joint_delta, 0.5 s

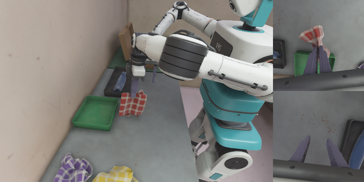R joints 112 47 -125 115 96 -67 -27, 407 -219 113, 0 0 -100, 100 -1 0, 50. L joints 107 15 -107 91 -78 76 -92, 475 32 177, 8 0 -100, -25 97 -2, 6. Torso joints 387. Base. Camera 409 623 624, 7 -81 -58, -99 -11 4

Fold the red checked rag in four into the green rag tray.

L500500501498501500502499 B500500500
